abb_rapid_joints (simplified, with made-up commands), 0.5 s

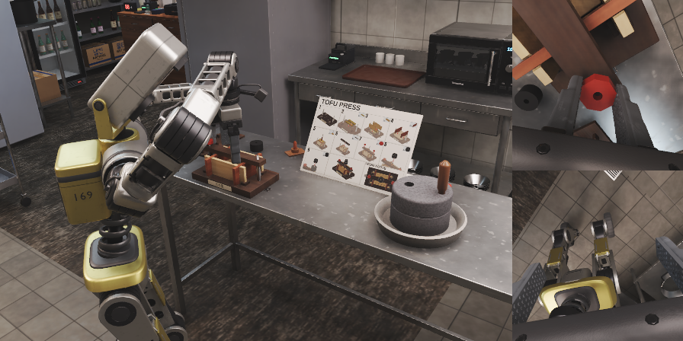R joints 150 42 -108 112 -42 98 -115, 303 -158 1260, 0 0 -100, 0 -100 0, 110. L joints 122 92 -125 89 -91 87 78, 348 555 989, 0 0 -100, -99 15 0, 31. Torso joints 464. Base. Camera 103 -1269 1760, 20 87 -45, 96 -26 -6
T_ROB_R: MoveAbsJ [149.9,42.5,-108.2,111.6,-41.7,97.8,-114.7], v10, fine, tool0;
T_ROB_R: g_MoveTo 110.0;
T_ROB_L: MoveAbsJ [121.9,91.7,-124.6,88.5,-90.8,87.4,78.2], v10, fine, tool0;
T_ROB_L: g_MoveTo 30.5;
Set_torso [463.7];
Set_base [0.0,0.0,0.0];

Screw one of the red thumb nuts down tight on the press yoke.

T_ROB_R: MoveAbsJ [149.9,42.5,-108.2,111.6,-41.8,97.8,-114.8], v10, fine, tool0;
T_ROB_L: MoveAbsJ [120.2,91.6,-123.2,88.7,-90.7,86.9,58.0], v20, fine, tool0;
T_ROB_L: g_MoveTo 24.6;
Set_base [0.3,0.0,0.0];
